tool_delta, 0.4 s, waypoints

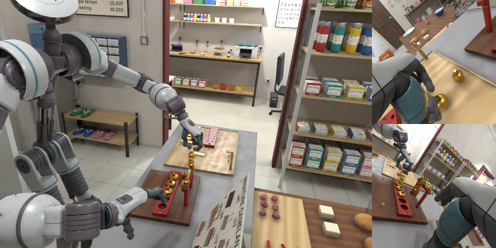R -108 626 670, 33 87 36, 58 -49 66, 119, tips 21 -14 152, 30 130 154, 6 130 154. L 61 708 1250, 4 100 -3, -85 5 52, 4, tips 24 -41 133, 27 -76 135, 9 -54 93. Base. Camera 1620, 1 41 91, 100 -4 0

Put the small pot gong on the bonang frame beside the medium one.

R500500500t500500500i500500500m500500500 L501501521500500500499t500500500i499501500m500500500 B500500500
